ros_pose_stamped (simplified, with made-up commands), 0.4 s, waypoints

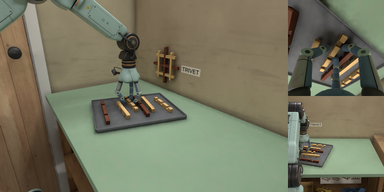R 553 -57 26, 1 0 -100, 97 -26 1, 37, tips 0 -27 147, 23 13 146, -23 13 146. Camera 127 -696 332, 58 73 -35, 78 -62 0
pose: {position: {x: 0.5533, y: -0.0566, z: 0.0257}, orientation: {x: 0.792, y: 0.610, z: 0.004, w: 0.001}}
gripper: {position: 0.0370}
thumb: {thumb_x: 0.0000, thumb_y: -0.0267, thumb_z: 0.1468}
index: {index_x: 0.0229, index_y: 0.0131, index_z: 0.1464}
middle: {middle_x: -0.0229, middle_y: 0.0131, middle_z: 0.1464}

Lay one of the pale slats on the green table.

pose: {position: {x: 0.5533, y: -0.0565, z: 0.0259}, orientation: {x: 0.792, y: 0.610, z: 0.004, w: 0.001}}
gripper: {position: 0.0252}
thumb: {thumb_x: 0.0000, thumb_y: -0.0190, thumb_z: 0.1468}
index: {index_x: 0.0175, index_y: 0.0103, index_z: 0.1465}
middle: {middle_x: -0.0176, middle_y: 0.0103, middle_z: 0.1465}
